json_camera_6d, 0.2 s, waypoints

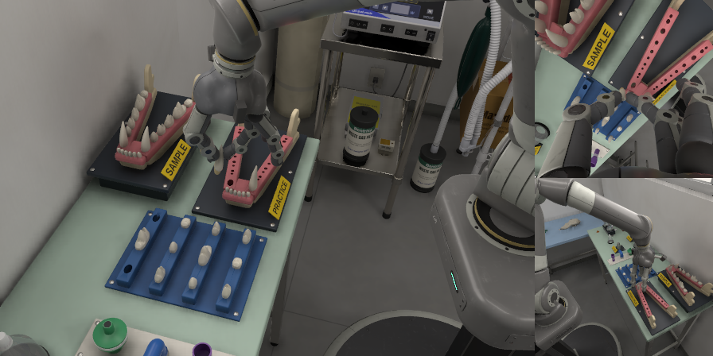R -79 -49 921, -17 66 73, 94 -11 32, 4, tips 0 -15 176, 30 94 176, 0 12 178, -30 94 176. Base. Camera 746, 5 -72 -70
{"arm": {"position": [-0.079, -0.049, 0.921], "rotation": [-0.292, -0.739, 0.608, 0.942, -0.112, 0.316], "gripper": 0.004, "thumb": [0.000, -0.015, 0.176], "index": [0.030, 0.094, 0.176], "middle": [0.000, 0.012, 0.178], "ring": [-0.030, 0.094, 0.176]}, "base": [0.000, 0.000, 0.000]}

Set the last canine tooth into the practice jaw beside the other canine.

{"arm": {"position": [-0.069, -0.047, 0.933], "rotation": [-0.022, -0.712, 0.702, 1.000, -0.014, 0.017], "gripper": 0.000, "thumb": [0.000, -0.005, 0.172], "index": [0.030, 0.094, 0.176], "middle": [0.000, -0.001, 0.172], "ring": [-0.030, 0.094, 0.176]}, "base": [0.000, 0.000, 0.000]}
